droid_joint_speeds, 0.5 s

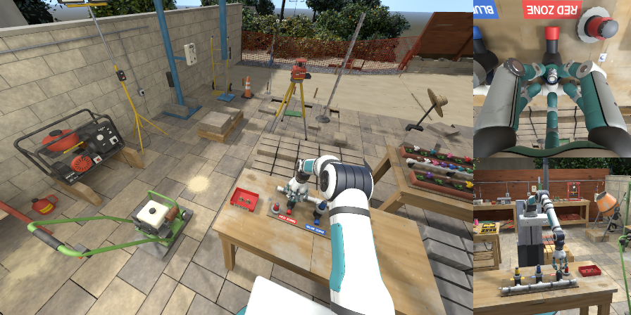R joints -12 64 71 0 45 -24, 697 135 108, 0 0 -100, 81 58 0, 41, tips 0 -30 147, 25 -8 147, 16 22 147, -16 23 147, -26 -8 147. Torso joints 893. Base. Camera 21 220 981, 67 28 -69, 39 -92 0

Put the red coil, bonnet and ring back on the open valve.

[-0.21, -0.23, 0.36, 0.00, -0.12, 0.21, 0.71, 0.000, 0.002, -0.001, 0.000, 0.000, 0.000, 0.000, 0.000, 0.000, 0.000, 0.000, 0.000, 0.000, 0.000, 0.000, 0.000, 0.000, 0.000, 0.000]
